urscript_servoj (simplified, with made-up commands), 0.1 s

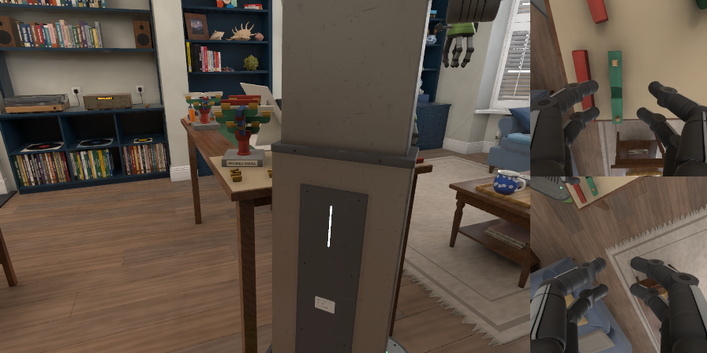R joints 0 46 41 27 119 150 93, 669 -199 1166, 0 0 -100, 90 43 0, 28, tips 18 -22 147, 18 22 146, -18 22 146, -18 -22 146. L joints -32 14 31 46 144 112 40, 498 -58 881, -1 1 -100, 71 70 0, 58, tips 18 42 147, 18 -32 147, -18 -32 147, -18 32 147. Torso joints 836. Base. Camera -747 -157 1158, 83 45 -33, 47 -88 -1
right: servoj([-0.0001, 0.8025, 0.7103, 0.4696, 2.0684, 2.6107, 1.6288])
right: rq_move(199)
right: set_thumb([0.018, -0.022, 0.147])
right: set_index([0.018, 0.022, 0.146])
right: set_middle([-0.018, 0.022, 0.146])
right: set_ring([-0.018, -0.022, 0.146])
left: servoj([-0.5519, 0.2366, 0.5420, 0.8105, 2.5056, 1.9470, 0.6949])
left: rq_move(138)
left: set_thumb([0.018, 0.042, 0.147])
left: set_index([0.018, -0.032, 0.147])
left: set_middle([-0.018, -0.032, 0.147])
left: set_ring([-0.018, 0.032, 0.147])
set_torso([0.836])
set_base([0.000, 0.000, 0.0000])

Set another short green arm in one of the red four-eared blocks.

right: servoj([-0.0017, 0.8018, 0.7115, 0.4694, 2.0668, 2.6112, 1.6287])
right: rq_move(198)
right: set_thumb([0.018, -0.023, 0.147])
right: set_index([0.018, 0.022, 0.147])
right: set_middle([-0.018, 0.023, 0.146])
left: servoj([-0.5591, 0.2614, 0.5124, 0.8018, 2.5247, 1.9190, 0.7687])
left: rq_move(170)
left: set_thumb([0.018, 0.030, 0.147])
left: set_index([0.018, -0.027, 0.147])
left: set_middle([-0.018, -0.025, 0.147])
left: set_ring([-0.018, 0.026, 0.147])
set_base([0.000, 0.000, -0.0001])
